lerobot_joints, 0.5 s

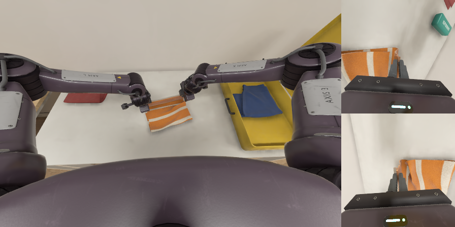R joints 93 30 -121 91 -41 -17 43, 594 -110 119, 44 12 -89, -86 -23 -46, 4. L joints 92 29 -118 102 -61 -31 86, 529 138 121, 45 12 -89, 86 23 46, 5. Torso joints 791. Base. Head -3 60. Camera 124 -3 705, 49 -3 -87, -5 -100 0
{"right_j1.pos": 93.2, "right_j2.pos": 30.1, "right_j3.pos": -120.8, "right_j4.pos": 91.1, "right_j5.pos": -40.9, "right_j6.pos": -17.3, "right_j7.pos": 43.1, "right_grip.pos": 4, "left_j1.pos": 92.3, "left_j2.pos": 28.8, "left_j3.pos": -118.1, "left_j4.pos": 101.7, "left_j5.pos": -61.0, "left_j6.pos": -31.0, "left_j7.pos": 86.0, "left_grip.pos": 5, "t1.pos": 790.8, "forward.pos": 0.0, "left.pos": 0.0, "turn_left.pos": 0.0, "pan.pos": -3.0, "tilt.pos": 60.0}

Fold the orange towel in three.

{"right_j1.pos": 90.1, "right_j2.pos": 36.1, "right_j3.pos": -124.9, "right_j4.pos": 99.7, "right_j5.pos": -28.3, "right_j6.pos": -29.5, "right_j7.pos": 37.9, "right_grip.pos": 0, "left_j1.pos": 87.9, "left_j2.pos": 25.3, "left_j3.pos": -120.8, "left_j4.pos": 105.4, "left_j5.pos": -62.3, "left_j6.pos": -44.5, "left_j7.pos": 94.8, "left_grip.pos": 6, "t1.pos": 791.0, "forward.pos": -0.2, "left.pos": -0.1, "turn_left.pos": 0.0, "pan.pos": -3.0, "tilt.pos": 60.0}
